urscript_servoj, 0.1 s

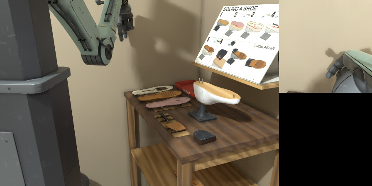R joints 8 35 107 4 -104 -8, 708 -59 1117, 3 -4 -100, 100 3 2, 64, tips 20 -3 149, 20 108 150, 8 52 90, -14 49 80. Torso joints 693. Camera -494 -342 1236, 93 16 -33, 16 -99 -3
servoj([0.1422, 0.6152, 1.8683, 0.0728, -1.8145, -0.1436])
rq_move(113)
set_thumb([0.020, -0.003, 0.149])
set_index([0.020, 0.108, 0.150])
set_middle([0.008, 0.052, 0.090])
set_ring([-0.014, 0.049, 0.080])
set_torso([0.693])

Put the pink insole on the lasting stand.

servoj([0.1777, 0.5289, 1.9073, 0.0639, -1.7229, -0.2718])
rq_move(135)
set_thumb([0.020, 0.007, 0.149])
set_index([0.020, 0.104, 0.150])
